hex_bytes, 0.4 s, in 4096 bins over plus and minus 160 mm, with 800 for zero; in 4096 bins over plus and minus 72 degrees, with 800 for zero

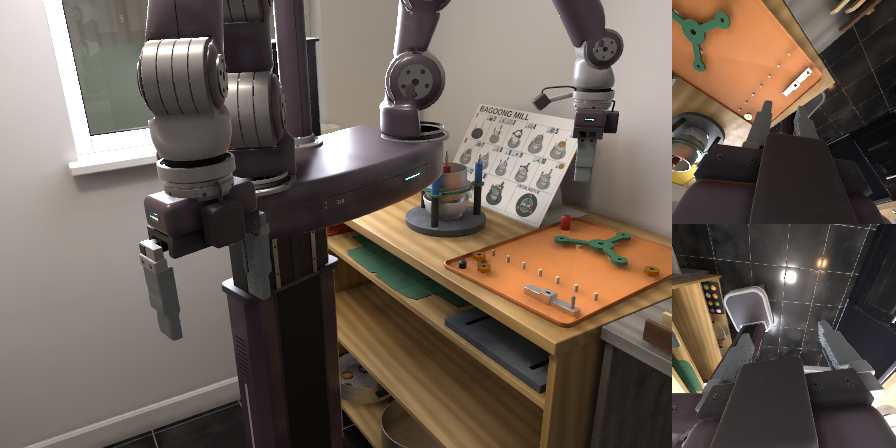R -135 273 497, 0 100 0, -73 0 -69, 94. L 450 308 1006, -1 100 -1, -42 -1 -91, 34. Base. Camera 572, -2 36 93, 100 5 0

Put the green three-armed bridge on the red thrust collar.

8047F77FE80080080000090147DB26803802A35A36800800800
